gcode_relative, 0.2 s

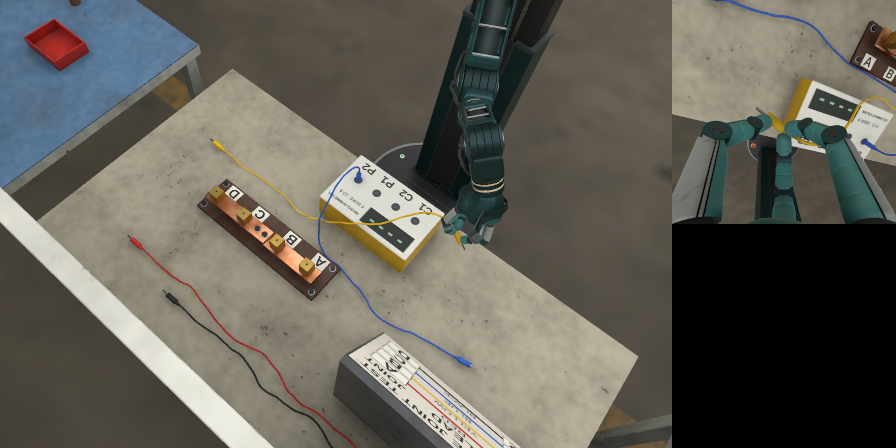R 513 275 206, 16 -12 -98, -13 -99 10, 13, tips 0 -25 152, 9 5 149, -9 5 150. Base. Camera 1105 394 1228, -37 -28 -89, -66 75 4

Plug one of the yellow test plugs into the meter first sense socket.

G91 G1 X0.0 Y0.0 Z0.0 A0.0 B0.0 C0.0 S0.0
